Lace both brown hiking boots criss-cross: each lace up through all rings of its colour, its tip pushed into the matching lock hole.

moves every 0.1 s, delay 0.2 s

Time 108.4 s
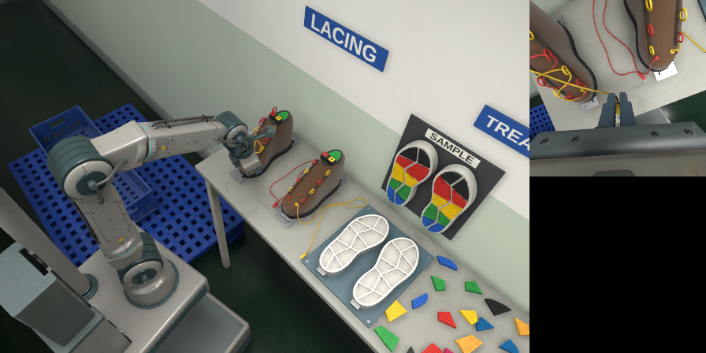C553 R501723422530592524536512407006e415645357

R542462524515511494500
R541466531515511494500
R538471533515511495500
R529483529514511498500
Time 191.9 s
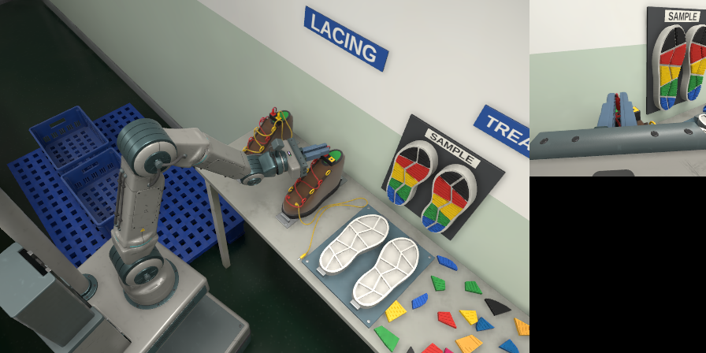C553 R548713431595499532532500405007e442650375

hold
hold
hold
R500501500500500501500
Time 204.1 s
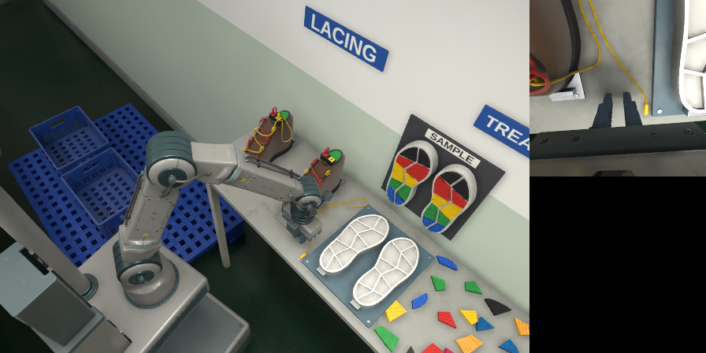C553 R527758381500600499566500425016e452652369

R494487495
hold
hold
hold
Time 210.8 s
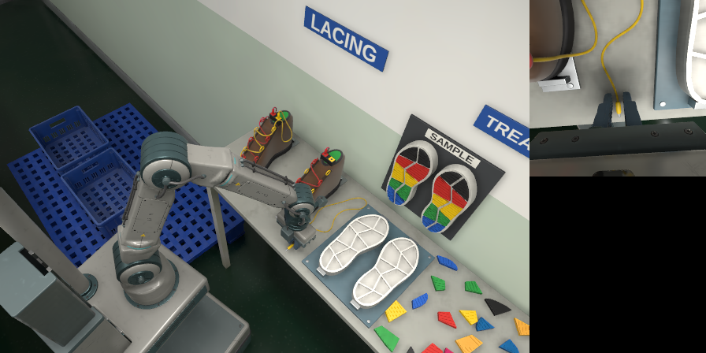C553 R524763379500600500566500425016e452652368

hold
hold
hold
R500486500503498501500
R500471500505495502500
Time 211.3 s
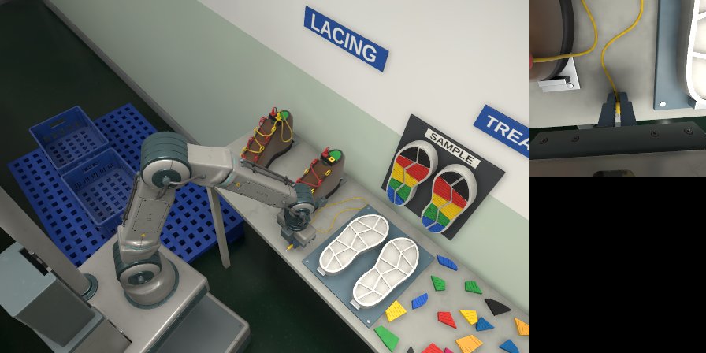C553 R524763379500600500566500425007e452652368

R498454500508492505500
R496443501510489507500
R494437500511490506500
R492436500510492503500
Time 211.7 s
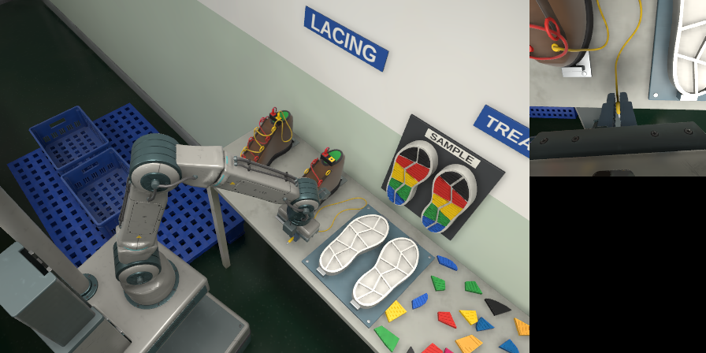C553 R524745379493599510574512434007e447650364

R490437502510495498500
R489437503509497494500
R487438505509499492500
R485439507509501491500
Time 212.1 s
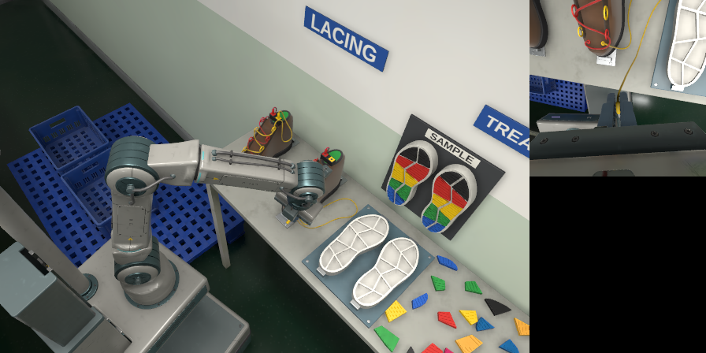C553 R520718380495597524580519442007e435647359

R484439509509501490500
R483439510509500490500
R482441512509500490500
R481442513509500490500
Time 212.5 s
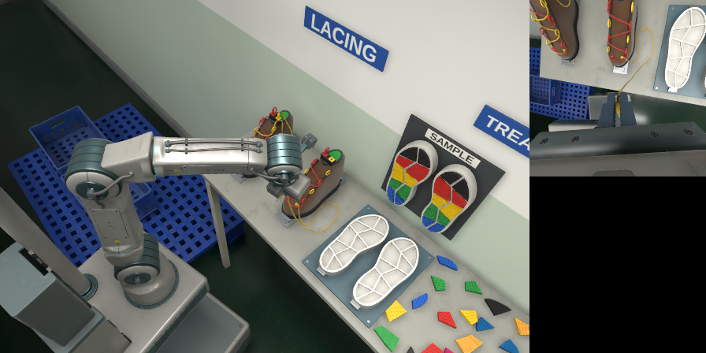C553 R514691384509593536582514444007e420645356

R480441514509500490500
R480442514509500490500
R480442514509500489500
R479441514509500489500
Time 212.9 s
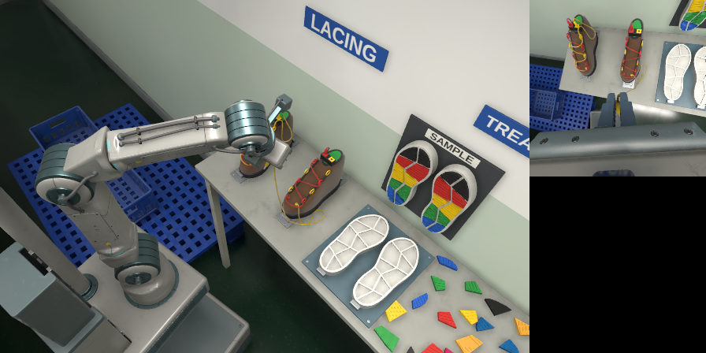C553 R505666390523585547583508445007e408645353

R479441515509500490500
R480442515508500490500e490501500
R481442514509500489500e492501502
R480442514509500489500
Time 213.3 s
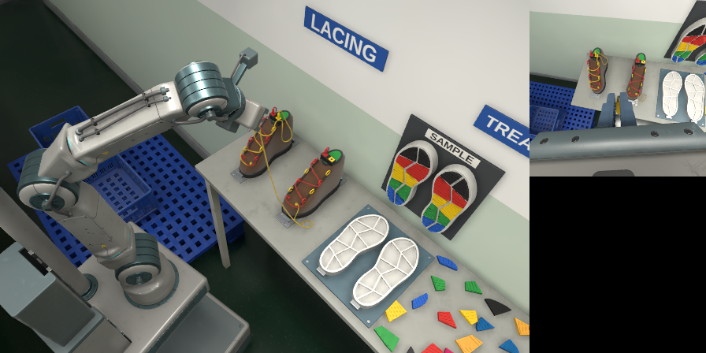C553 R497640396536574557584502446007e402646351

R480441514509500490500
R480441515509500490500
R481442514509500489500
R482445515509500489500
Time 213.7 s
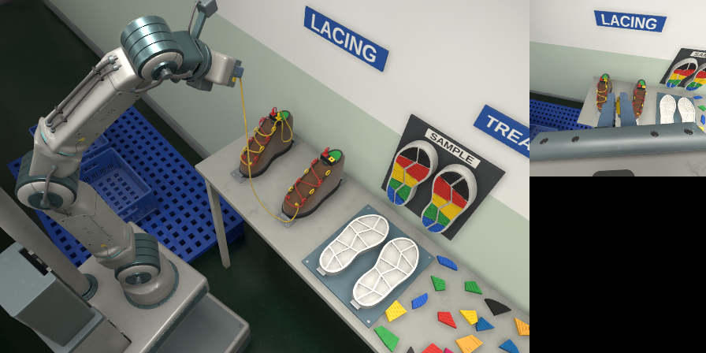C553 R488615402546560565583495445007e403646352

R486456519507500491500
R493471526505499493500
R500489540502496494500
R505503552500495494500
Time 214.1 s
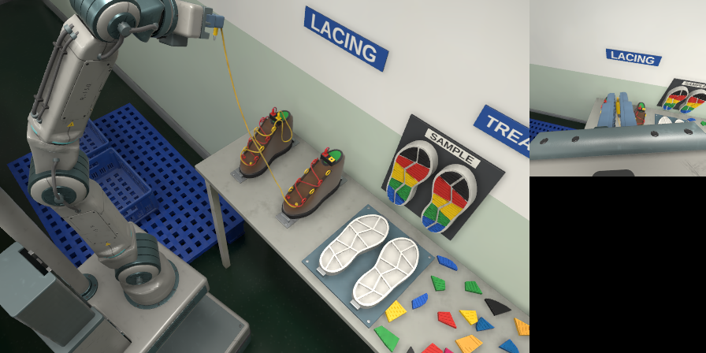C553 R482596410553547570583489445007e408645354

R508510560500494494500
R507512561500493494500
R508516558500494493500
R509524551499494493500
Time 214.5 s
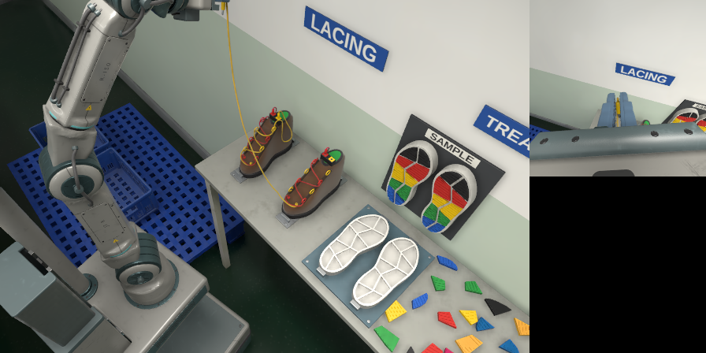C553 R485599434551543575586482452007e413645358

R507537534494493492500
R508550516488492491500
R508558501484492490500
R509562494482491489500
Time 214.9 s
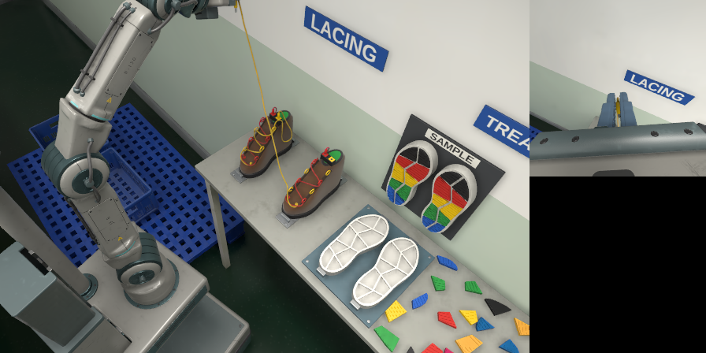C553 R488614450548544576587468463007e411645357

R509564491482490490500e483502492
R508563490482490491500
R508563489482490491500
R508563489482489491500
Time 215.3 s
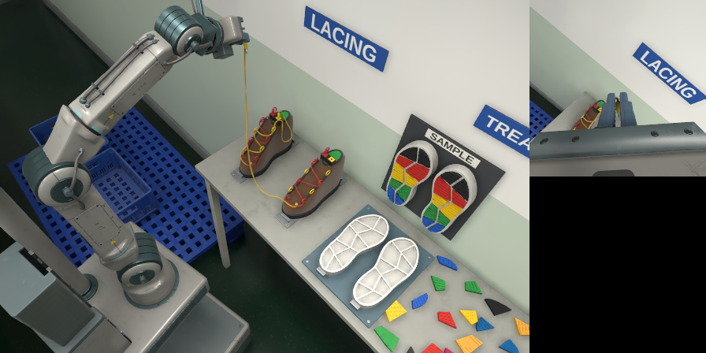C553 R492641447545556570585449486007e404646353

R509562489483488491500
R508562489483487492500
R508562488484487492500
R509562489484486493500
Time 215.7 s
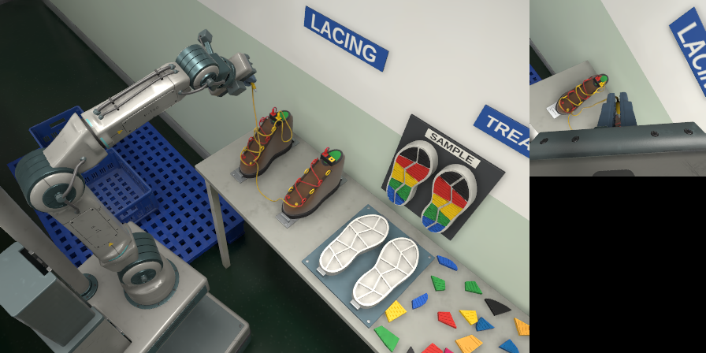C553 R495668442541567562577438516007e403646351

R509562489484486493500
R509562489484486493500
R508562489485486494500
R508562489485485494500
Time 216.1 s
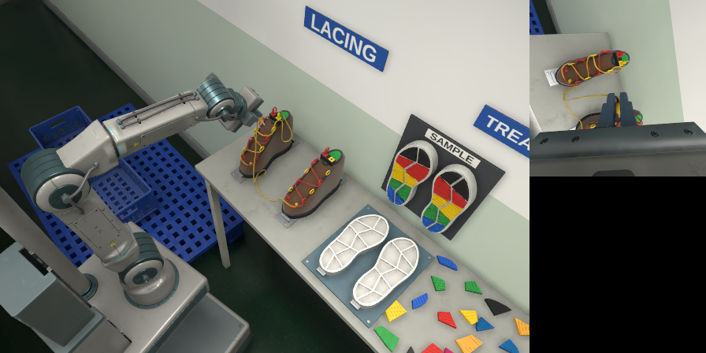C553 R498695437537576553564438545007e407645351

R509562489486486494500
R509561488487487493500
R511559487489490492500
R513555487492493491500
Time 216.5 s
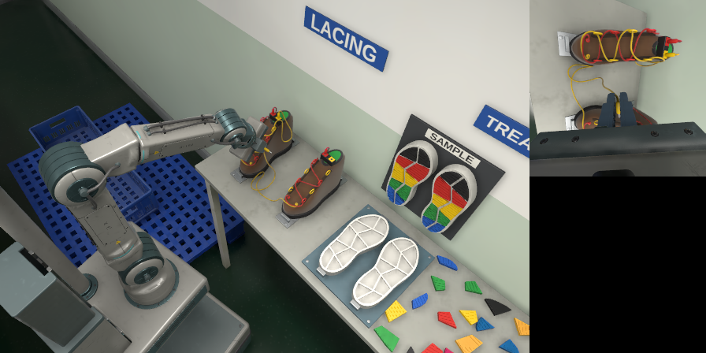C553 R502721432534584543547445569007e415645355

R517544485496498492500
R520532484501502493500
R522521484503504495500
R520514486502504497500
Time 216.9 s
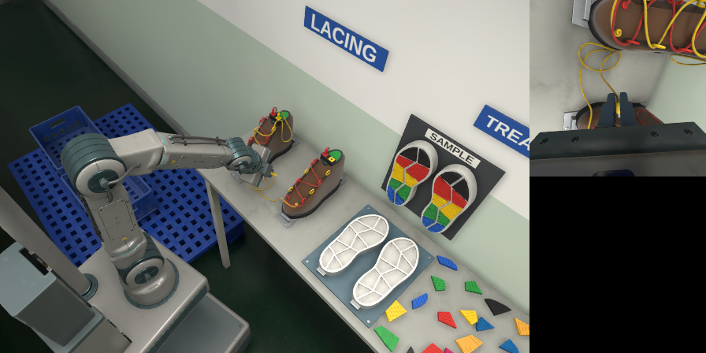C553 R509741426541582540537445575007e422645360

R513507491501502498500
hold
hold
hold
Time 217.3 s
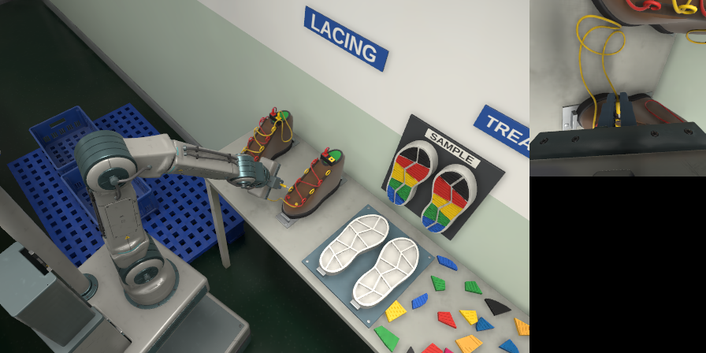C553 R514745422545580540538442573007e426645362

R500500500
R501500499500501501500
R503500498501502501500
R505499497501502501500
R505499497
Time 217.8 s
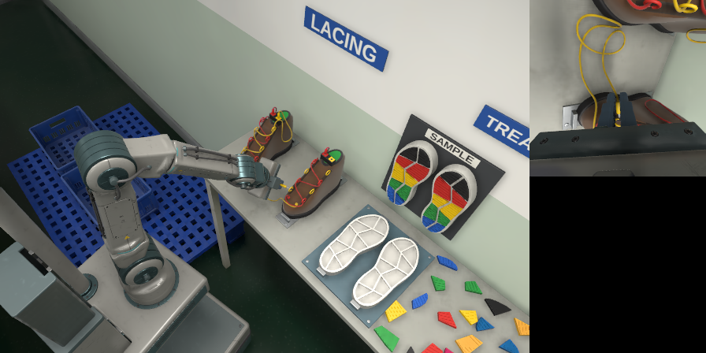C553 R515745422545580539539443572007e426645362

R505499497
R505499497
R505498497
R504499497
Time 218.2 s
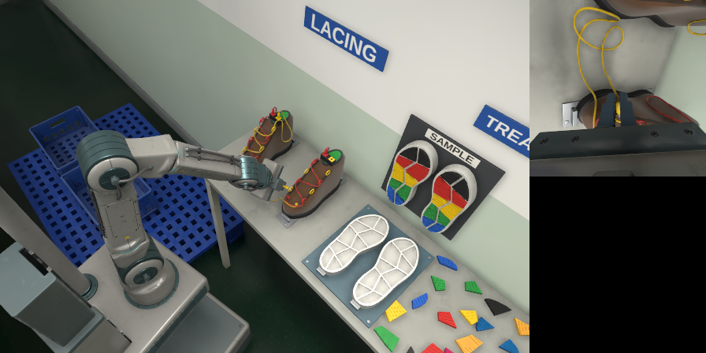C553 R517744420545580539540442571007e427645362

R504499497
R505499497
R505500496
R504500497
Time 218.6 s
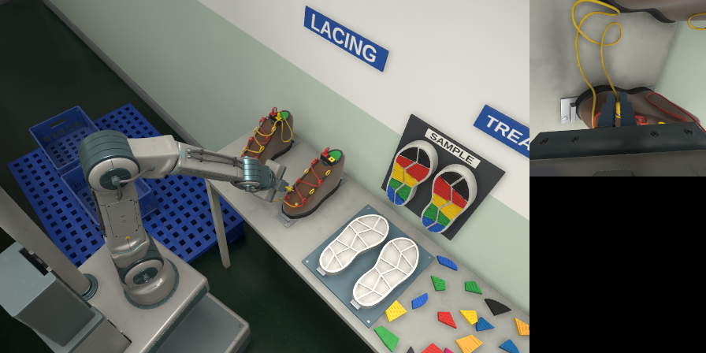C553 R519744419545580539540442571007e427645362

hold
hold
hold
R500500500500500500513
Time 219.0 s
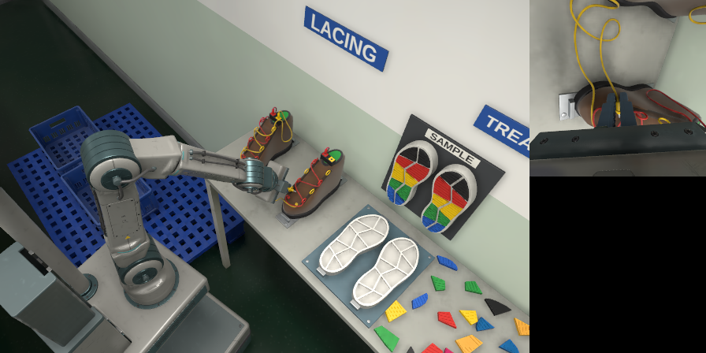C553 R520744418545580539540442571007e428645363

hold
hold
hold
R499497498
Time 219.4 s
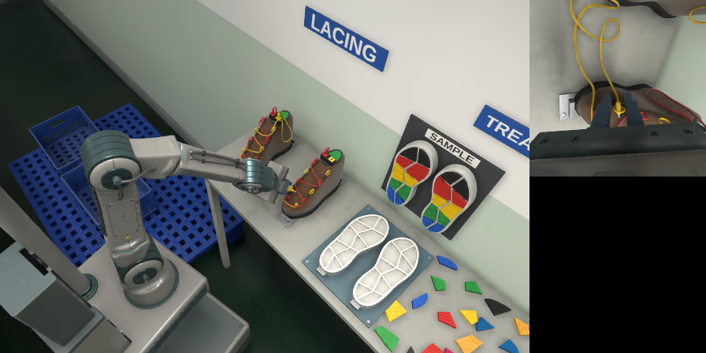C553 R520744418545580539540442571020e428645363

R496490494
R498486490501504500500
R505490489503514501500
R512497490504521502500
R513500491504522502496
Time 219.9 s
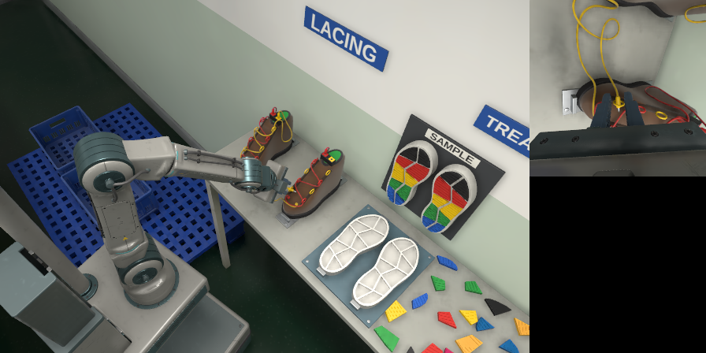C553 R519740415547580538543442569020e424645360

R511504496503514502500
R508509503502506501500
R505509504502505502500
R502506503503506503497
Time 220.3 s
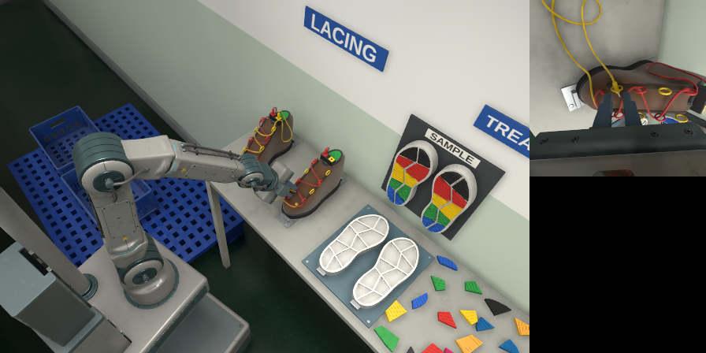C553 R524741412553579530560440553016e427645362

R500503501502505502500
R500504501501502501487
R500504501500500501500
hold
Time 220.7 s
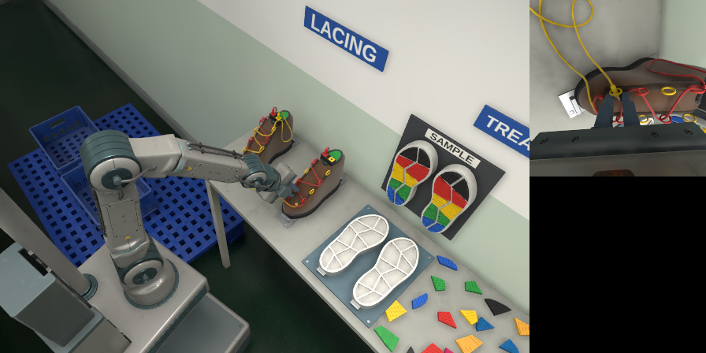C553 R525743413553580528565440547007e428645363

hold
hold
hold
R504500495
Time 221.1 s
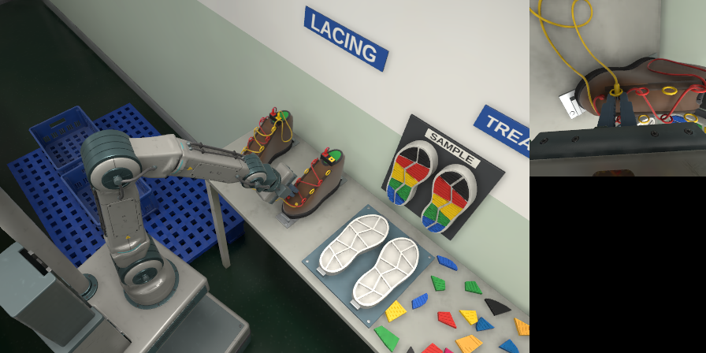C553 R525743413553580529565440546007e428646363

R507496488500501502500
R500489484503509507500
R489485484506517513500
R480489481507524518500
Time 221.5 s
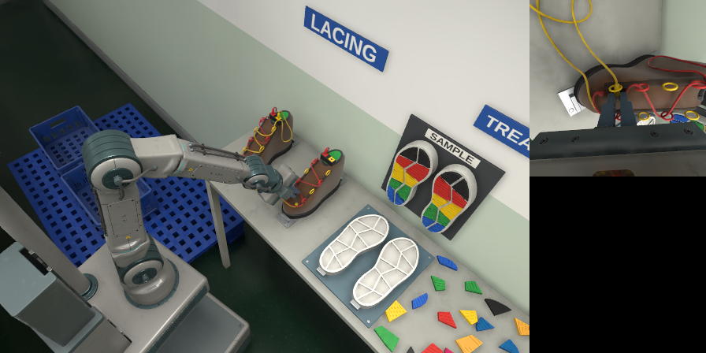C553 R527742410552581528568441545007e427645362

R476498477507529521500
R474508476505532522500
R474516476504534522500
R474520476502536521500
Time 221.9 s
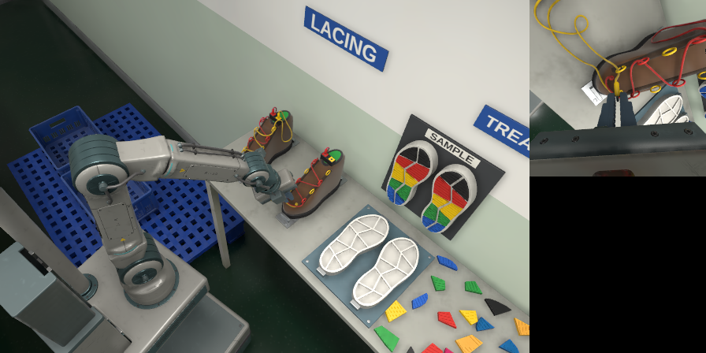C553 R518739402538590521591460509007e422645358

R474521476500536520500
R477524479498536518500
R480527482497536517500
R486528487496531514500
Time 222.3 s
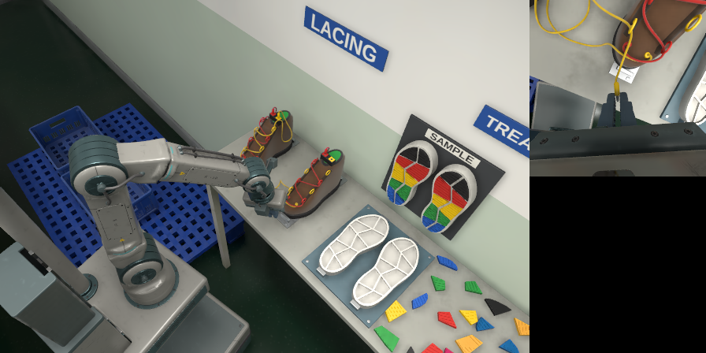C553 R506747392517598509590488459007e425645360

R493525493496524510500
R503519503498514505500
R511513510499505502500
R509506509
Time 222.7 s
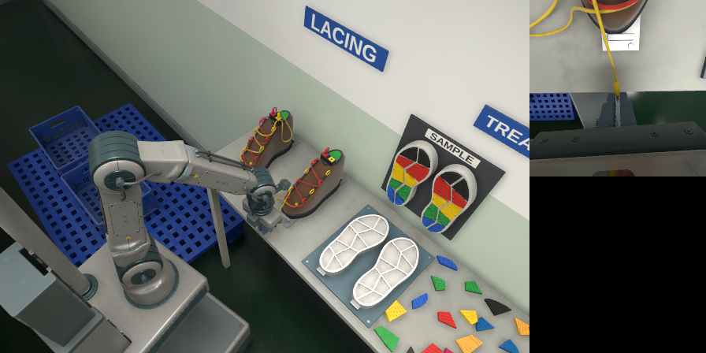C553 R501758387501600500567500426007e434647365

R504502504500500500510
R500500501501500499508
R500500500
hold
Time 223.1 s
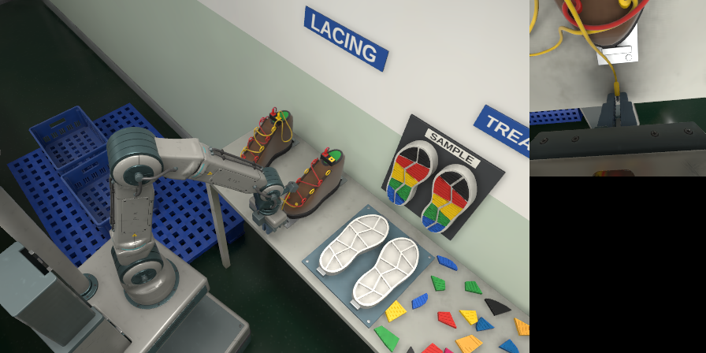C553 R504761390500600500566500424017e438648367

R502500501
R510500509
R517501516e518506507
R514504513
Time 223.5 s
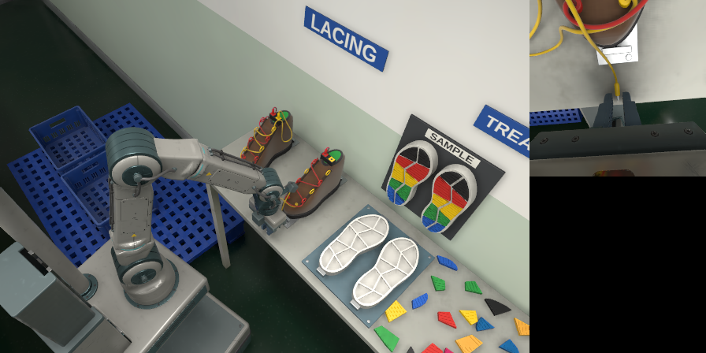C553 R505761390500600500566500425015e439648367

R506506504
R500504500
hold
hold
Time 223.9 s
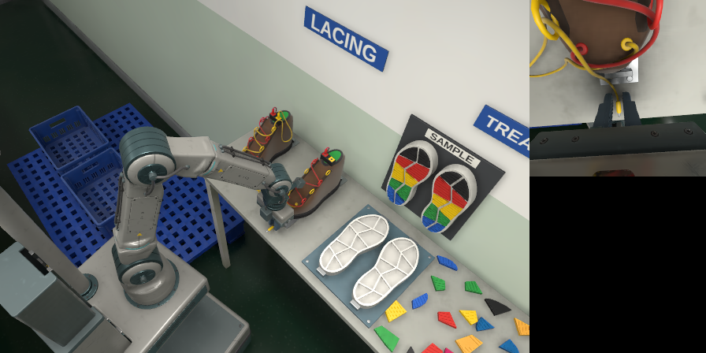C553 R510762395500600500566500425015e444649369

hold
hold
hold
R500500500500500500485
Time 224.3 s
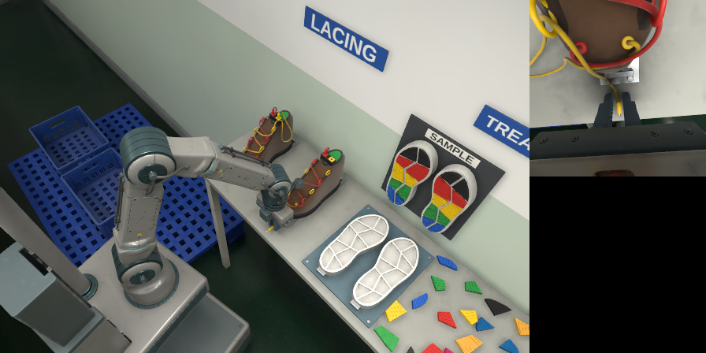C553 R510763395500600500566500425015e444649369

hold
R501500500
hold
hold
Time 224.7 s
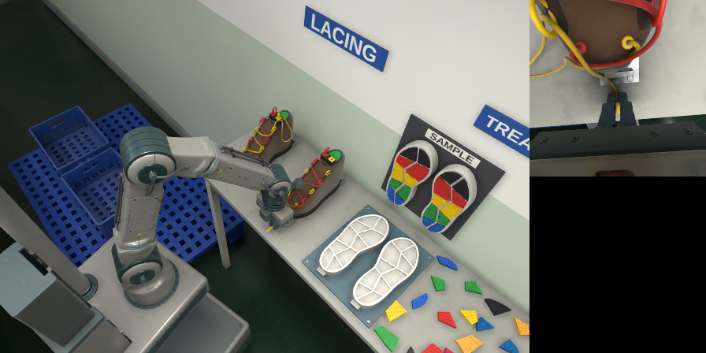C553 R510763395500600500566500425006e444649369

hold
R507490493502504498500
R515479485506508495500
R524467476510513492500
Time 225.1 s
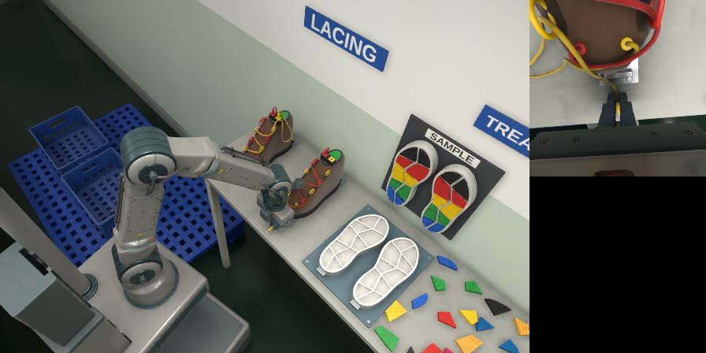C553 R510762394500600500565500424006e443649368

R531459471512517490500
R535454470513519490500
R536453474514519490500
R540452486516518490500
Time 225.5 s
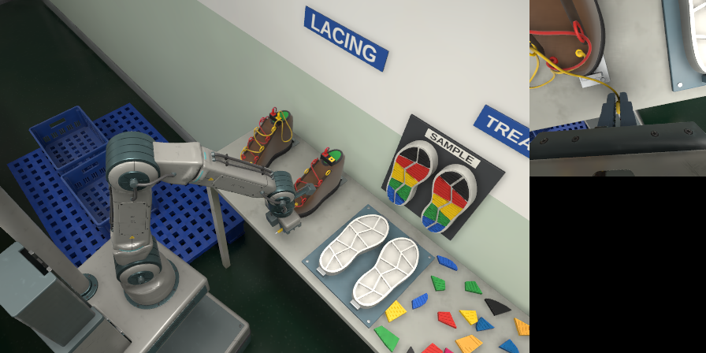C553 R521747383514598513548505413007e435647361

R543453499517517490500
R543458516517517491500
R541463528517516491500
R535472531515513492500
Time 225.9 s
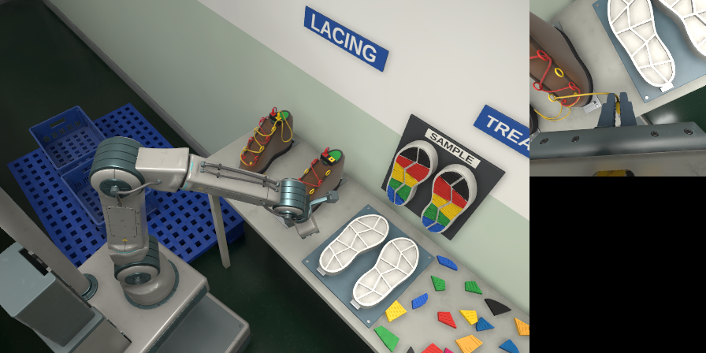C553 R539727379534590529525521406007e435646359

R527484527514512495500
R516500518515518503500
R506511509517525510500
R499516502519529514500
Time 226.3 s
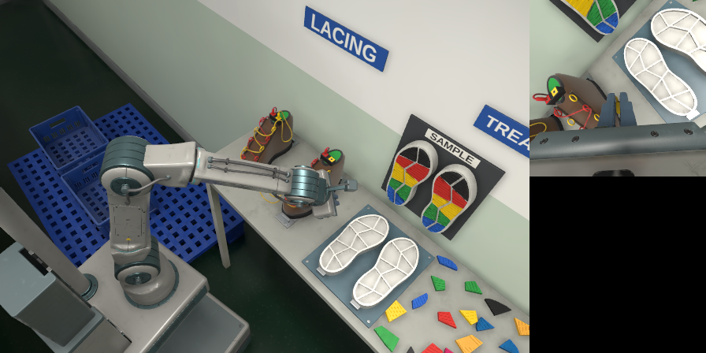C553 R552717390548579538508540409007e439647361

R497518500519529515500
R496518500519529515500
R495518501519528515500
R494516502519528515500
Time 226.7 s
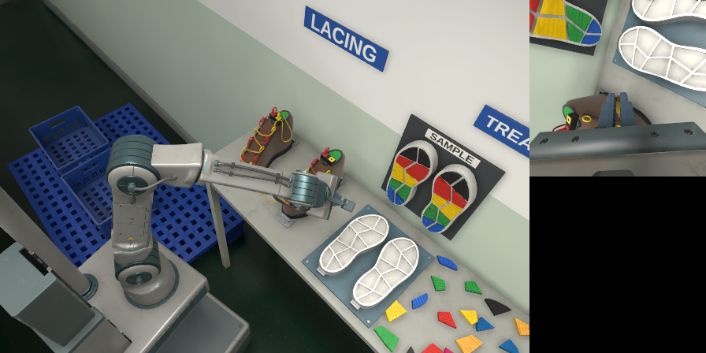C553 R552724391549578540462560429007e440648362

R493516504519527514500
R489519509514518510500
R485520513508508505500
R483518517
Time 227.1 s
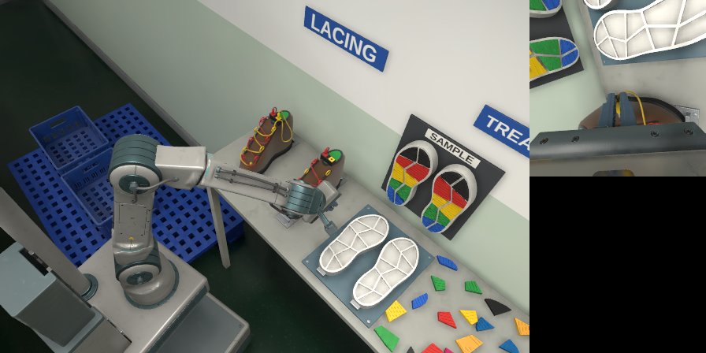C553 R550732393550576541429563469007e440648362

R483514517501500500500
R489508511
R496503504
hold
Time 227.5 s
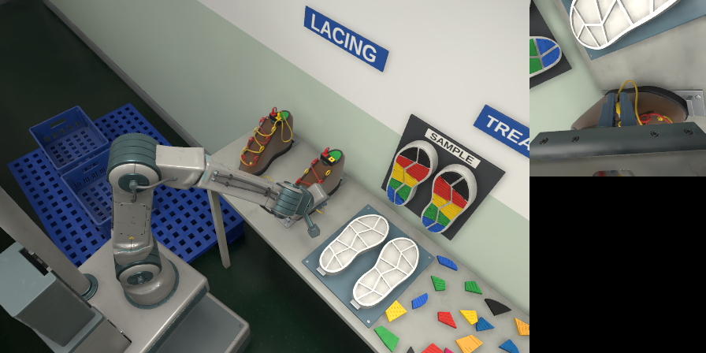C553 R543739400550575543426563475007e439647363

hold
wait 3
R500499501
R499499502500499499500
R499499503
